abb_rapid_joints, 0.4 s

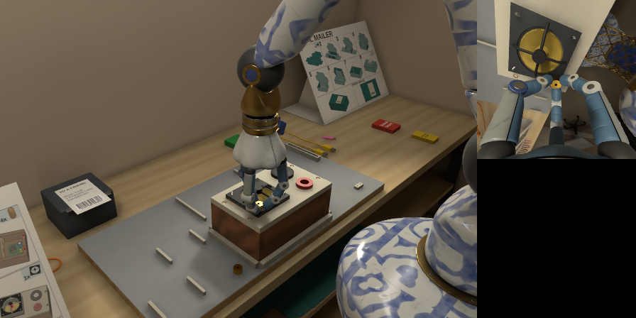R joints -4 20 11 127 -7 35 -150, 404 86 140, -1 0 -100, -98 17 1, 13, tips 0 -15 147, 12 7 147, -12 7 147. Torso joints 593. Base. Camera -30 545 584, 64 -60 -49, -68 -73 0
MoveAbsJ [-4.3,19.7,11.1,126.6,-6.6,34.8,-149.7], vmax, fine, tool0;
g_MoveTo 13.0;
Set_thumb [0.0,-15.3,147.0];
Set_index [12.0,7.3,147.4];
Set_middle [-12.2,7.2,146.6];
Set_torso [593.0];
Set_base [0.0,0.0,0.0];

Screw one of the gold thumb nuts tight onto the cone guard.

MoveAbsJ [-9.7,19.3,4.7,126.7,-2.2,34.6,-122.1], vmax, fine, tool0;
g_MoveTo 0.0;
Set_thumb [0.0,-6.0,142.4];
Set_index [0.8,0.7,140.7];
Set_middle [-2.6,1.1,140.9];
Set_base [0.0,-0.1,0.0];
